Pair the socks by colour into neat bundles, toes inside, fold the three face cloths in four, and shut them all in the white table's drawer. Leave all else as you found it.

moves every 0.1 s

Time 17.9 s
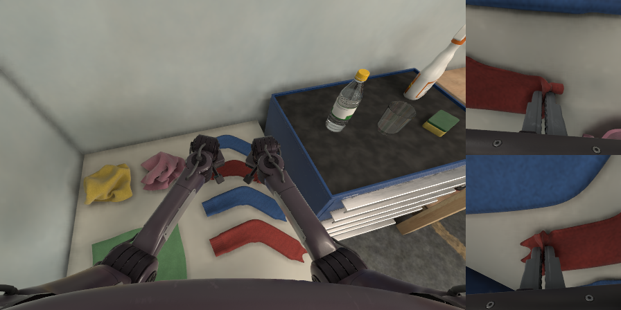C555 R528683354508599512414500550004e553622262 L477683357493599516409500458004e450621264 E500554

R500487499500499501500 L500486499
R500471499 L501470499
R501464498 L501464499
R501466495499500500500 L501466496
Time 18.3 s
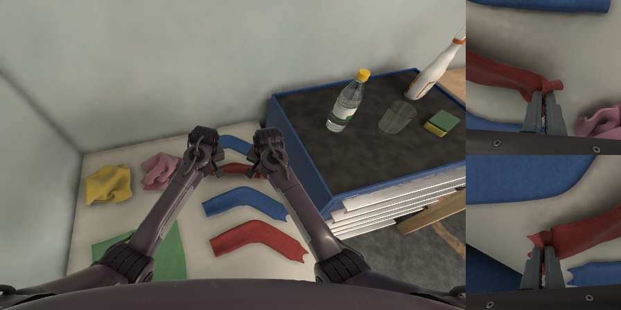C555 R528672353506599512413500550004e555622261 L477671356493599516409500459004e448621263 E500554

R503468487 L503469486
R505472478 L505473477
R508482471 L507482471
R509490468 L508490468
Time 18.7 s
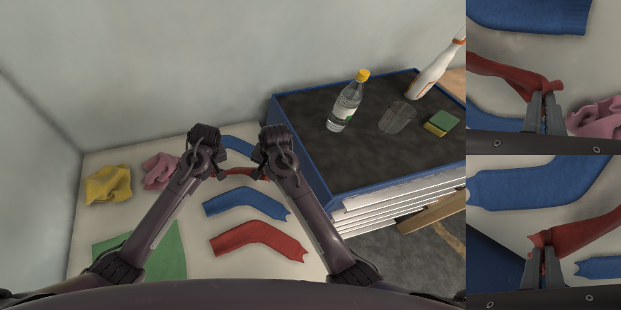C555 R531661343506599512413500550004e560624256 L480661346493598516409500459004e443623259 E500554

R509496467 L508496467500500500500
R508500467 L508499467
R509501466 L508501466
R509500464 L509501465
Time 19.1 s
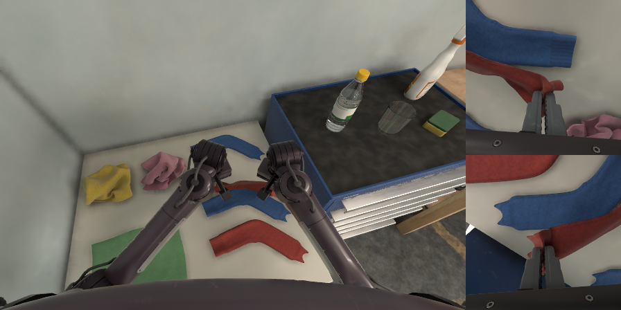C555 R535661329506599512413500550004e568625244 L483661332493598516409500459004e437624252 E500554

R509499464 L510500464
R510500464 L509500464
R509501465 L508501465
R509503466 L508503466
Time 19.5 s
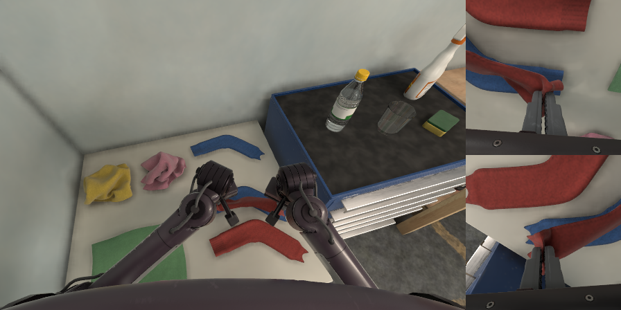C555 R539661314506599512413500550004e575624231 L488661316493598516409500459004e430624246 E500554

R509507467 L508507466
R508510467 L508510467
R508511467 L509512467
R508512470 L508512469
